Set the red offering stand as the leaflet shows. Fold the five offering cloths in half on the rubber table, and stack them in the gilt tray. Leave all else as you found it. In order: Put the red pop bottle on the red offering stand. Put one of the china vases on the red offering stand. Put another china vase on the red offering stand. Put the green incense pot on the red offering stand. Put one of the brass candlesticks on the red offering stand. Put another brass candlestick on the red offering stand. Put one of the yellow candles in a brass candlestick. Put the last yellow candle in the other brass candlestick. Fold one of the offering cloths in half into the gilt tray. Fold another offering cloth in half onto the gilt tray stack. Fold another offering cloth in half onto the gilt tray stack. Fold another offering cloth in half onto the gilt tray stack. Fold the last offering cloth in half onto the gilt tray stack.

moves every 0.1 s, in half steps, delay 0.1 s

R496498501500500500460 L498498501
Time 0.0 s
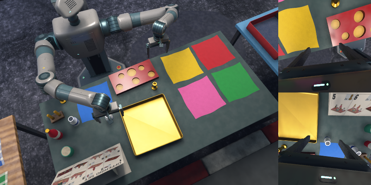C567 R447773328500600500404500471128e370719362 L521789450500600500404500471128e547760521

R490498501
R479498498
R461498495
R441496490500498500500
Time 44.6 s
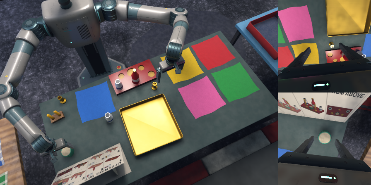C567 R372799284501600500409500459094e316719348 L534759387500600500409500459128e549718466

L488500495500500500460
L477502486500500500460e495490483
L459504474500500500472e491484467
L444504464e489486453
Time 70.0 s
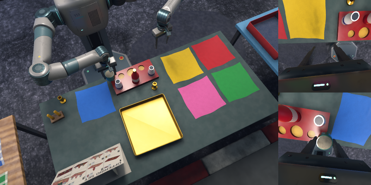C567 R436795411499600500409499459067e365709370 L527781464500600500414500449076e560723542

R604498549e609508533
R604500549e607510538
R603502547e604512543
R599508546e598518544
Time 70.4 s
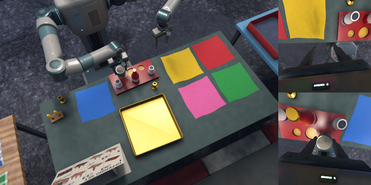C567 R457795420499600500409499459067e385710375 L527781464500600500414500449076e560723542

R582524539e580524539
R558538529
R532544516
R512536507
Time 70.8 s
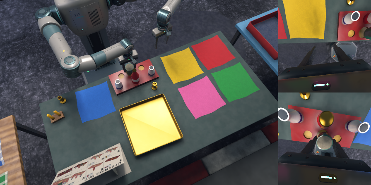C567 R471800426499600500409499459067e400714383 L527781464500600500414500449076e560722542

R501522502
hold
hold
hold
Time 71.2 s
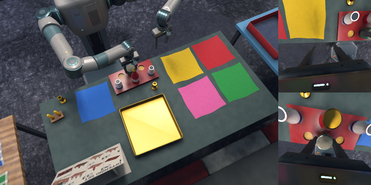C567 R472804427500600500409500459067e402717384 L527781464500600500414500449076e560723542

hold
hold
R496496499
hold
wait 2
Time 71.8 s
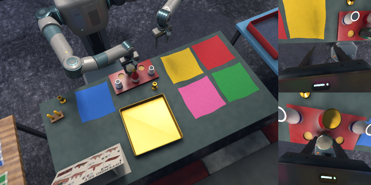C567 R472804427500600500409500459067e402717383 L527781464500600500414499449076e560723542

hold
R499498502
R501498504
R501502504
R499504502
R498504501
R496504501
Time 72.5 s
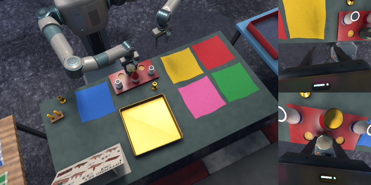C567 R473805427500600500409500459067e402718384 L527781464500600500414499449076e560723542

R498504501
R496506501
R498506501
R498506501
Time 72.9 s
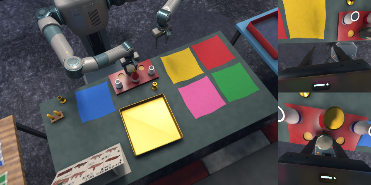C567 R472806427500600500409500459067e402719384 L527781464500600500414499449076e560723542

R498504501
R498504501
R498504501
R499504502
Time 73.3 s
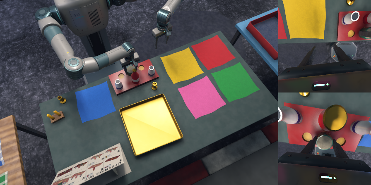C567 R472808427500600500409500459067e402720384 L527781464500600500414499449076e560723542

R499504502
R499506502
R498496501
hold
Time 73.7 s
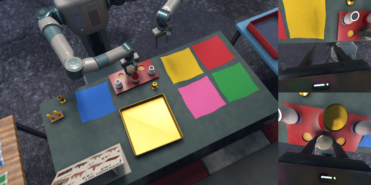C567 R472808427500600500409500459067e402720384 L527781464500600500414500449076e560722542

hold
hold
hold
hold
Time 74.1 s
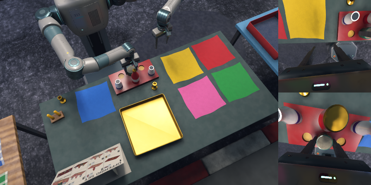C567 R473808427500600500409500459067e402720384 L527781464500600500414499449076e560723542

R496498501499500498522
hold
hold
hold
hold
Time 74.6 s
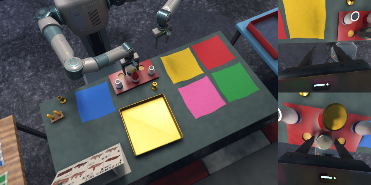C567 R472808427500600499409500459089e402720384 L527781464500600500414499449076e560723542

hold
R499486502 L498498494500500500495
R499472502 L500498485
R499450502 L502498472500502500495
R496434499 L506498463
R476422490 L508498450499502498495
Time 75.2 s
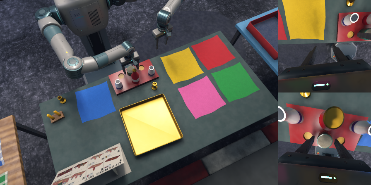C567 R473804427501600499409500459089e402718384 L527781462499600500414499449066e561723540

R455422480 L511496443499502498500
R424446468 L509496437499502498495
R405472461 L508496435500502500500
R394492456502502501500 L510498433500502500500
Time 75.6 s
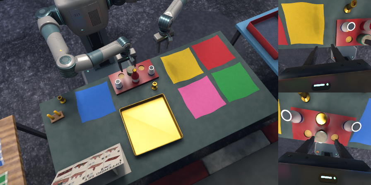C567 R468793425501600499409500459089e395710380 L529781454500600500413500450056e562724530

R391496454 L510498435
R389498455e392492465 L513498436499502498500
R390498457 L511498437499504498500
R390498457 L511498437e495502439
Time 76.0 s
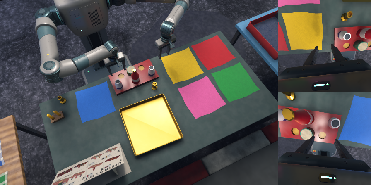C567 R450791417501600500408501460089e376709373 L531781442499600500413499451056e562726519

R391498454 L510498435e495498439
R391498454 L510498435498502499500
R389502455 L510498435
R391496454 L510494435499504498500
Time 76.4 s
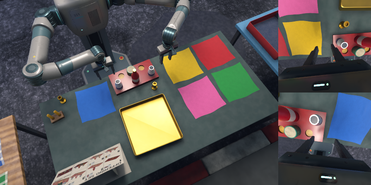C567 R429791408501600500408501460089e355708369 L534782429499600500412500453056e561726509

R389498455e378498504 L508496435
R389500455 L502500435
R392500456 L496500435498502499500
R392500456 L482502439
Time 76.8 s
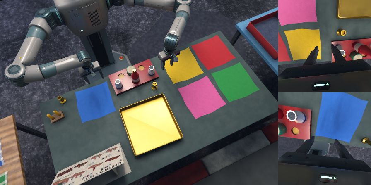C567 R410791400501600500408501460089e332708369 L535781418500600501411500454056e559725498

R391498454 L471502442498504499500
R391498454e374502539 L460504449
R391498454 L452506456500504500500
R392498456 L447508461
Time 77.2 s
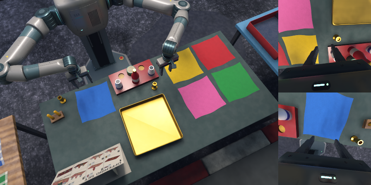C567 R392791392501600501408501460089e309710374 L531782407500600500410500456056e556726488

R392498456 L442508467500502500500
R392498456 L443514469
R392498456 L444520472500502500500
R392498456e409510566 L452534477500504500500
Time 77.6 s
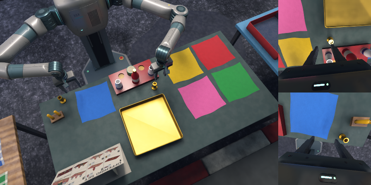C567 R375791385501600501408501460089e288712384 L523784401500600500410500457056e552728479

R394500458499500502500 L461544482
R406510463 L476548490
R425520470 L488546495498502501500
R453528482 L498536499
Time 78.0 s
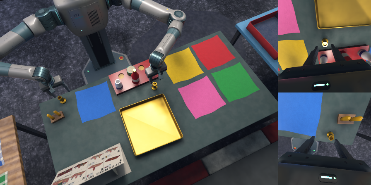C567 R354792376500600501408501460089e272714396 L515791397500600501409500459056e549732474

R478528490 L501528502
R493520498 L501514502
hold
hold
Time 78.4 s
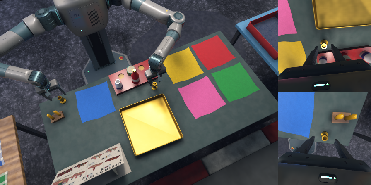C567 R348797374500600501408500460089e268717400 L514797396500600500409500459056e549735474

hold
hold
hold
R503498503
R505498503 L503500503
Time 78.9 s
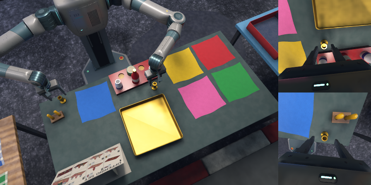C567 R348797374500600500408500460089e268717400 L514797396500600500409500459056e549735474

hold
hold
L501498504
hold
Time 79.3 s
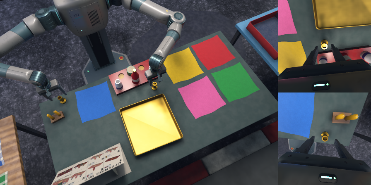C567 R349797374500600500408500460089e269717399 L514797396500600500409500459056e549735474

hold
R501504502500500500494 L501504502
R501512502 L501512502
R501524502500500500494 L501524502
R499532502 L501534502
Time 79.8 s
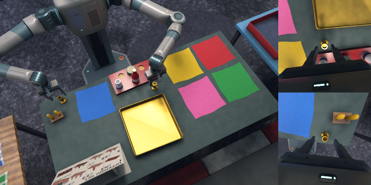C567 R349798374500600500408500460077e269717399 L514798396500600500409500459056e549735475

R498538501500500500494 L501540504
R498538501 L499540504
R500532500499500498494 L499532504
R498522501 L501522502
